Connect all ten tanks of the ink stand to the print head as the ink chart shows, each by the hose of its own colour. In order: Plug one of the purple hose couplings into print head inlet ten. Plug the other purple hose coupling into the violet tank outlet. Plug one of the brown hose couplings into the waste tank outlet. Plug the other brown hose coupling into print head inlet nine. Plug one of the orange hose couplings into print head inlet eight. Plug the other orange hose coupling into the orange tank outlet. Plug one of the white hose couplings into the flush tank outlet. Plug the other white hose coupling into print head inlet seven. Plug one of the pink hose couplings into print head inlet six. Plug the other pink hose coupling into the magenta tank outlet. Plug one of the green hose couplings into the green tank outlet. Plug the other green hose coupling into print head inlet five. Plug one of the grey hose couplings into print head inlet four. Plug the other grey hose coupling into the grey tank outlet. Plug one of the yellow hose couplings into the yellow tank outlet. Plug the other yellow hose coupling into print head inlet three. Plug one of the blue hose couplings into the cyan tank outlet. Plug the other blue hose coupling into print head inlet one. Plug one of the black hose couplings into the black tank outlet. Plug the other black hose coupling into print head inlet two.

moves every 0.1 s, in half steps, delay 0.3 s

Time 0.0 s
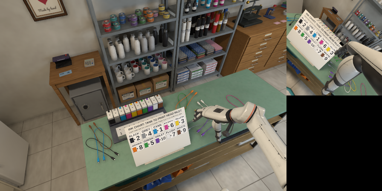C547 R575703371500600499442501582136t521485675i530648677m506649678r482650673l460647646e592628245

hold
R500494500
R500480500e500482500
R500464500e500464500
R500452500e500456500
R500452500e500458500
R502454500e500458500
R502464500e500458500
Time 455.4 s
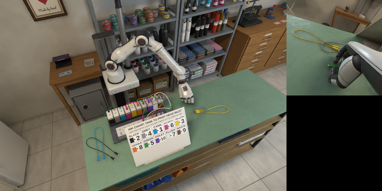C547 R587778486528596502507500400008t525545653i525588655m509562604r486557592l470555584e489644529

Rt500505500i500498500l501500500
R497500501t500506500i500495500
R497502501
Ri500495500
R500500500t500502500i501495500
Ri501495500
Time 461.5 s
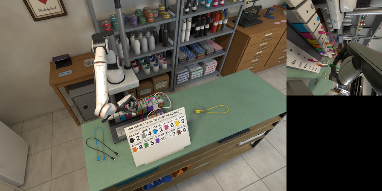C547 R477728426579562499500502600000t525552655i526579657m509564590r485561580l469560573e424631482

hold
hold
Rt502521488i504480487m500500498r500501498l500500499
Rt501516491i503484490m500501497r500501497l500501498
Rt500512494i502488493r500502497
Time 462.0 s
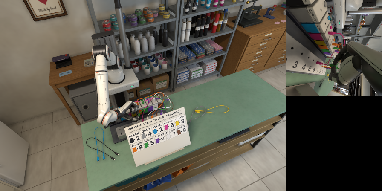C547 R477740426579561500501499600000t525552655i526579657m509564590r485561580l469560573e424636477

R501498503r500501499
R501498506m500500501r500500501l501499501
hold
hold
hold
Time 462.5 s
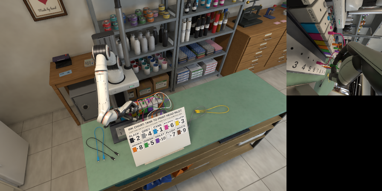C547 R477740426579561500501499600000t525552655i526579657m509565587r486562577l468561571e424636477

R499514502499500497500
R499530502501502494500
R499542502503502492500t501513493i503487492m500499501
R500546500502502489500t501511494i503488493
R501548503504500490500
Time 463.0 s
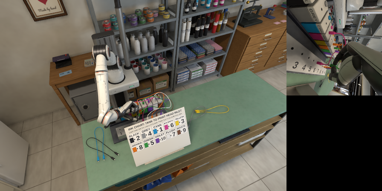C547 R477742426580560500501499600000t525552655i526579657m509565588r486561579l469559572e424636477

R501544503503500492500t501513493i502487492
R499534502500502496500t500512494i501488493
R499526502499502497500t500513493
R498516503t501515492i502485491
R499512502t501511494i502488493
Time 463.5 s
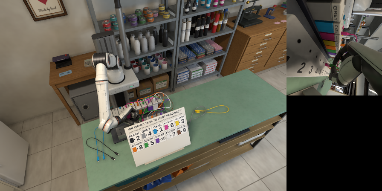C547 R478754426584554501501496600000t525552655i527579657m509564589r486561579l469559572e423645469

R499508502
R499506502
R496502502
R494502501t501514493i503486492
R493502500t502517491i503484490
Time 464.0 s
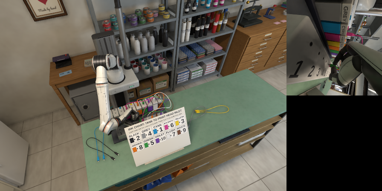C547 R478758426585553501502496600000t525552655i526579657m509564589r486561579l469559572e423648467

R490502501t503519490i504482489
R489502503t503521488i504480487
R487502502t504523487i505478486
R486504500t504524486i505477484
R483502501
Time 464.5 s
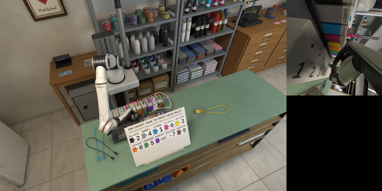C547 R477758426585553500502496600000t524552655i526579657m509564589r486561579l469559572e422648466

R487504502
R494506501
hold
hold
hold
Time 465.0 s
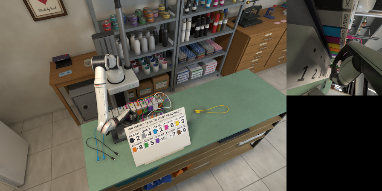C547 R474758426585553500502496600000t523553655i526579657m509564589r486561579l469559572e421649466

hold
hold
hold
hold
hold
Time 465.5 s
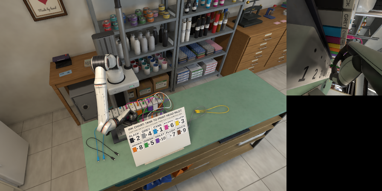C547 R474759426585553500502496600000t523553654i526579657m509564589r486561579l469559572e421649466

R496504502
R497508501
R497510501
R497512501
R497512501
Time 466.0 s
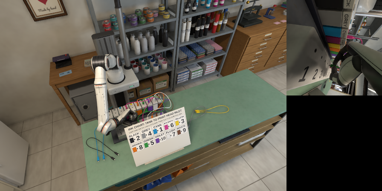C547 R474759426585553500502496600000t523553654i526579657m509564589r486561579l469559572e421649466

R498514499t506523487
R498516499
R500516500
hold
hold
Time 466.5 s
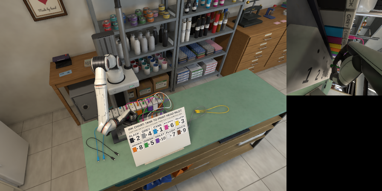C547 R475761426585553500502496600000t522553654i526580657m509564589r486561579l469559572e421650465

hold
R497504501t503512494i503487493
R497498501t500501500i500499500
R496496500t500499500i500501500
R493492500t499498500i499502500
R487482502t500497500i500502500
